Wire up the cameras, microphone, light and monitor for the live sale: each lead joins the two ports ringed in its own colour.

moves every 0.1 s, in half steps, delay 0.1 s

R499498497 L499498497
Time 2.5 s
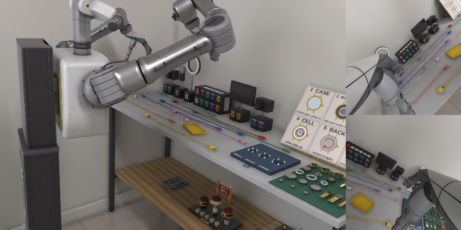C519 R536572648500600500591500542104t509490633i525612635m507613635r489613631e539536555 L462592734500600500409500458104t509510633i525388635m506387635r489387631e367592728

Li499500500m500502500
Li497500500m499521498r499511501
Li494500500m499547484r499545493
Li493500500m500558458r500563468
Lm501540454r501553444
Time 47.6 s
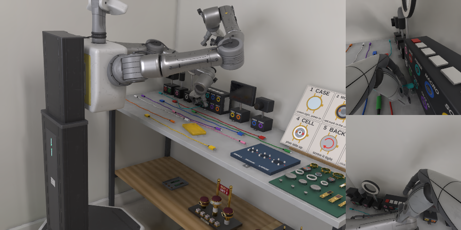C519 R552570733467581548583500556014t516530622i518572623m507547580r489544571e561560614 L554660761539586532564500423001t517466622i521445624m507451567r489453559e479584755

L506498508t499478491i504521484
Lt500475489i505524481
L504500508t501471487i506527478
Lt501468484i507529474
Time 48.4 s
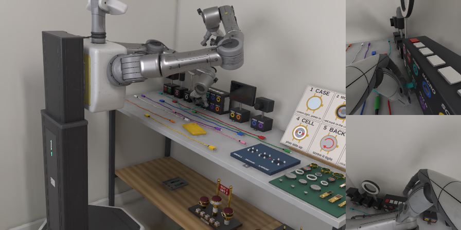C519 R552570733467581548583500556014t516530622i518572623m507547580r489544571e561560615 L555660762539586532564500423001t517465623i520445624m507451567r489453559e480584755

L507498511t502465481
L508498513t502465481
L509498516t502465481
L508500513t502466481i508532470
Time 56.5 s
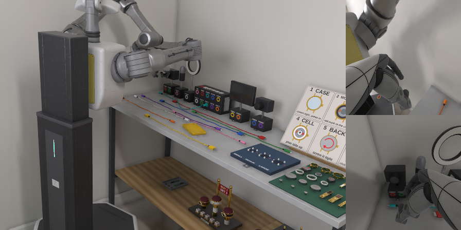C519 R490634818477581554592500539014t516530622i518572623m507547580r489544571e530574714 L442603737489582557598500519016t516473622i518426623m507453580r489456571e426516758

R508554509
R514576515t500507499i501492498m500500499r500500499
R518584517500500500500t500501500i500499500m500500501r500499500
R515574511t500505499i500496499m500500499
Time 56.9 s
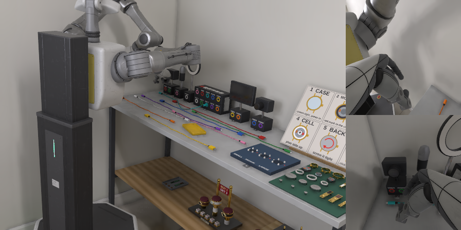C519 R493649821477581553592500539008t517533621i518568622m507547580r489544571e528583716 L442603737489582557598500519016t516473622i518426623m507453580r489456571e426516758

R510556508500500500500t499498501i499502501m500500501r500500501
R505528504
R500508500
hold
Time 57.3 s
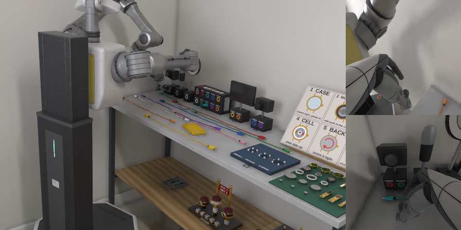C519 R494657822477581553592500539011t517531622i518570623m507547581r489543572e527588716 L442603737489582557598500519016t516473622i518426623m507453580r489456571e426516758

R499498497
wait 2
R497504516500504500500
R492512535500508500500
R489516545500510500500
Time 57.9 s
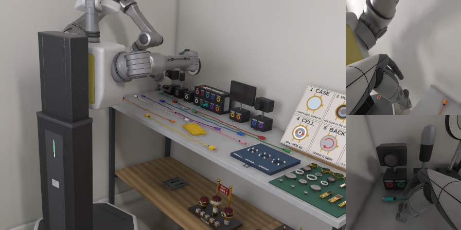C519 R494658825478581554593500538011t516531622i518570623m507547581r489543572e523589719 L442603737489582557598500519016t516473622i518426623m507453580r489456571e426516758

R488518547501510498500
R491520539501508498500
R493524527502506501500
R499526515502504501500i500502500
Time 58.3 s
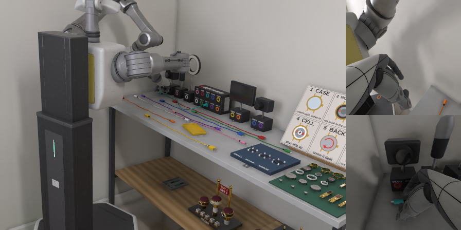C519 R492662834481582555595500532010t516531622i518569623m507547581r489543572e513594724 L442603737489582557598500519016t516473622i518426623m507453580r489456571e426516758

R504528508
R505520504
Ri499504501
Ri499505501
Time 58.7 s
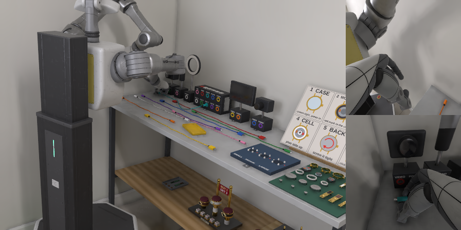C519 R491666835483581556595499530010t517531622i518568623m507547581r489543572e510596725 L442603737489582557598500519016t516473622i518426623m507453580r489456571e426517758

hold
Rt500502500i500500501
Rt501505500i501496500
Ri501495500
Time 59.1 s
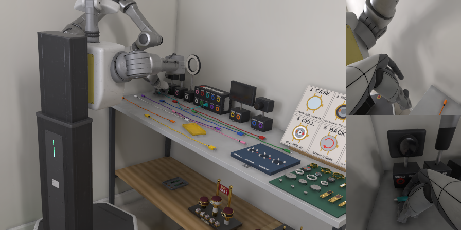C519 R492666835483581556595499530007t517533622i518566624m507547581r489543572e510596725 L442603737489582557598500519016t516473622i518426623m507453580r489456571e426517758

Rt501505500i501495500
Rt500504500i500496500
Rt500499500i499500500
Rt500503499i500497498m500500499r500500499
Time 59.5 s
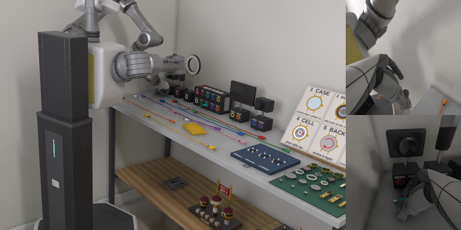C519 R492666835482581556595500530001t517537622i519562624m507547581r489543572e511596725 L442603737489582557598500519016t516473622i518426623m507453580r489456571e426517758

Rt500507497i501493496m500500496r500500497
R501498498t501510496i502491495
R501492498t501510497m500500496r500500497
R499484497t500510497i501493497m500500497r500500497
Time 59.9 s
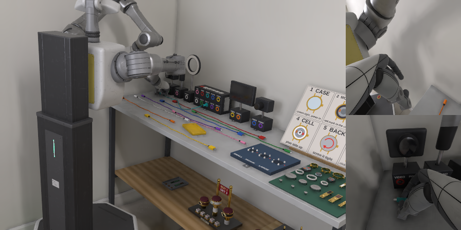C519 R492666835482581555595500530000t518537621i519560622m507547577r489543569e511596725 L442603737489582557598500519016t516473622i518426623m507453580r489456571e426517758

R498476495t501510497m500500497r500500497
R492472491t500510497m500500497r500500497
R489472490t501510497i502492497m500500497r500501497
R487472489t501510496m500500497r500501497
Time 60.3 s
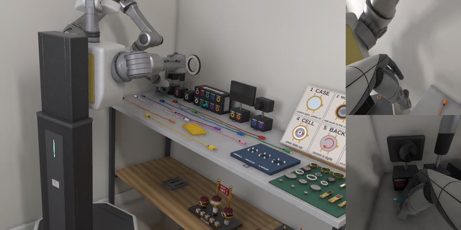C519 R491662835482581555595500531000t518538622i519560623m507547573r489544565e513593725 L442603737489582557598500519016t516473622i518426623m507453580r489456571e426516758

R491480490t501510496i502491496m500500497r500501497
Rt501510496m500500497r500501497
Rt501510497i501491496m500501498
Rt501510497m500501498r500501499
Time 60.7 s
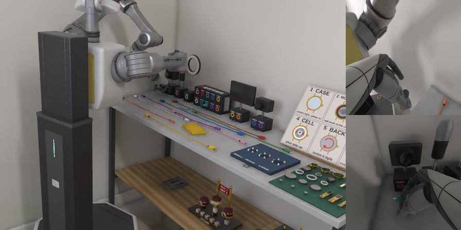C519 R490659833482581555595500531000t518539622i520560623m507547569r489545561e513591725 L442603737489582557598500519016t516473622i518426623m507453580r489456571e426516758

R499496496t501513495i501487494m500501500
R504482476498506499500t503524488i504478485m500500501r500500501
R511466455498512499500t504534480i507470476r500500501
R517452436498518499500t505535479r500501500
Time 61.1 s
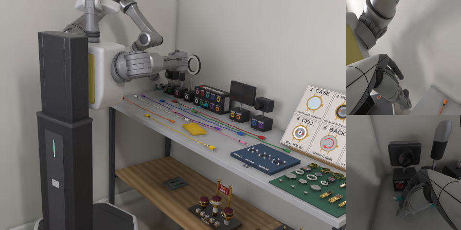C519 R491657831484582555596500528000t518539622i519559623m507548569r489546561e517588723 L442603737489582557598500519016t516473622i518426623m507453580r489456571e426516758

R521446425498522499500t505536479i508468475m500501499
R525444420496524499500t505535479
R528448419494526498500t505535479i508468474r500500499
R535456417494530498500t505534479i508467474
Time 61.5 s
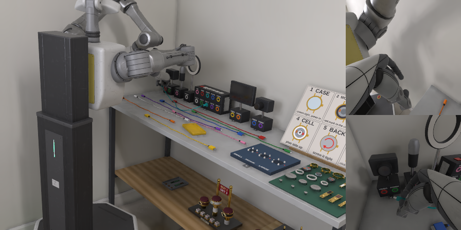C519 R496646815493582556599500513000t518540622i519560624m507549568r489547561e525579718 L442603737489582557598500519016t516473622i518426623m507453580r489456571e426516758

R541468417494534500500t505534479
R549482419494536500500t505534479
R554492423494536500500t505534479e529500476
R555498426494538500500t504534479e530510474
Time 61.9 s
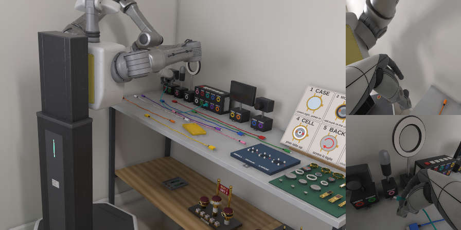C519 R507641796507584553599500486000t518540622i519560624m507549568r489547560e532575712 L442603737489582557598500519016t516473622i518426623m507453580r489456571e426517758

R554498428494538500500t504534479e524502479
R554500428494538500500t504534479e517476482
R554498428496538501500t504534479e512452483
R554496428496538501500t504534479e511444480
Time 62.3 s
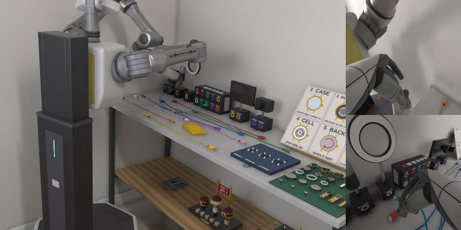C519 R518641783519586548593500463000t518540622i519560624m507549568r489547560e537571708 L442603737489582557598500519016t516473622i518426623m507453580r489456571e426516758

R554496428493538502500t504534479e508450482
R556500428493538502500t504534479e512462479
R556498428495538502500t504534479e512464477
R557498431495538502500t504534479e518474472
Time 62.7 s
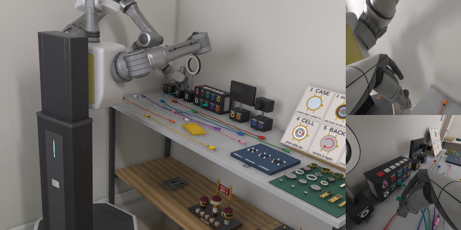C519 R529641768529587539580500440000t518540622i519560624m507549568r489547560e539561702 L442603737489582557598500519016t516473622i518426623m507453580r489456571e426517758

R557498437495536502500t504534479e518478472
R558500448495530502500t504534479e517484474
R559504463497526503500t504534479e516494478
R555510487497518501500t504534479e513510487
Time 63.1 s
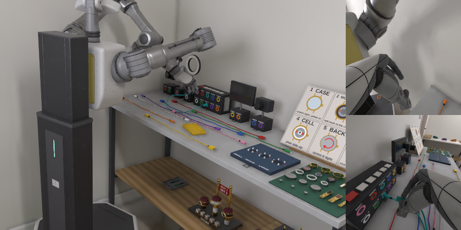C519 R542641755536589529564500423000t518540622i519560624m507549568r489547560e543557696 L442603737489582557598500519016t516473622i518426623m507453580r489456571e426516758

R549516510t504534479
R539518522498502499500t504534478
R530516523500502500500t504534478
R516508514t504534478
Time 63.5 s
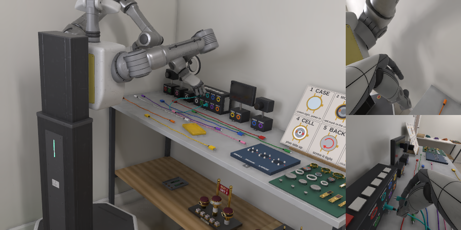C519 R552645757537589526559499419000t518540622i519560624m507549568r489547560e544561697 L443603737489582557598500519016t516473622i518426623m507453580r489456571e426516758

R505500504t504534479
Rt504534478
Rt504534478
Rt504534478
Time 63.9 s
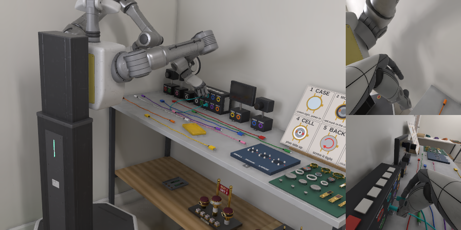C519 R554646758537589526559499419000t518540622i519560624m507549568r489547560e544561697 L442603737489582557598500519016t516473622i518426623m507453580r489456571e426516758

Rt504534478
R499498504500498500500t504534478
R501498509497496501500t504534478
R504498512497496501500t504534478
R507498511t504534478
